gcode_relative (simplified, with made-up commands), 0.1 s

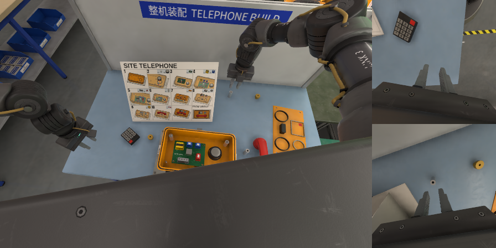R 605 -347 908, 0 1 -100, -33 -94 -1, 24. L 402 341 932, 0 0 -100, -83 55 0, 28. Base. Camera 112 -10 1558, 44 -8 -90, -17 -99 0

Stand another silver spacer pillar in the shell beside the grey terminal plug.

T1 G91 G1 X1.3 Y-0.7 Z-7.1 A-0.4 B0.0 C0.2 S23.6
